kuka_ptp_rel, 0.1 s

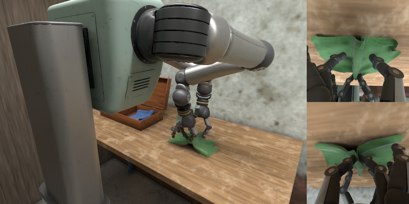R joints 81 17 -112 111 -72 -34 95, 439 -56 55, 29 -2 -96, 2 100 -2, 0, tips 0 -11 146, 23 80 145, 0 7 148, -23 78 145. L joints 84 -14 -126 47 -64 32 -114, 526 -55 45, -24 -2 -97, 0 -100 2, 52, tips 0 35 145, 23 -102 129, 0 -34 147, -23 -101 130. Torso joints 847. Base. Camera -291 -475 520, 71 63 -32, 66 -75 -2

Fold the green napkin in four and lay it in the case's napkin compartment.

R: PTP_REL {A1 -0.04, A2 -0.12, A3 -0.14, A4 0.21, A5 -0.09, A6 -0.61, A7 0.44}
L: PTP_REL {A1 -0.48, A2 -0.08, A3 -0.11, A4 -0.12, A5 0.29, A6 -0.31, A7 0.12}
L: GRIP(57.7)
